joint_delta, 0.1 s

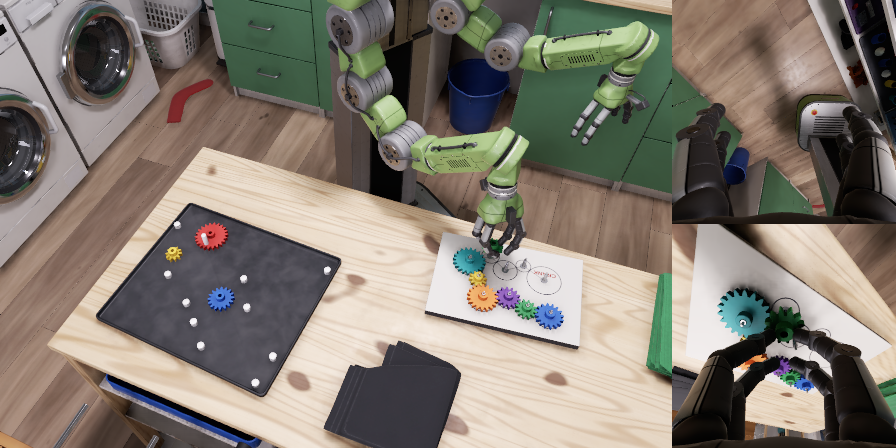R joints -12 5 33 90 108 154 49, 544 -128 83, 24 -7 -97, 26 96 0, 16, tips 18 -15 147, 18 17 147, -18 13 145, -18 -13 145. L joints 26 -35 91 61 71 -160 135, 397 350 97, 0 0 -100, 0 -100 0, 126, tips 18 74 147, 18 -74 147, -18 -74 147, -18 74 147. Torso joints 637. Base. Camera 1037 -808 1148, -55 30 -78, 52 85 -4

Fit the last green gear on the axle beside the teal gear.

R500506467514527469528485t500504499i500494498m500500500r500500500 B500500500
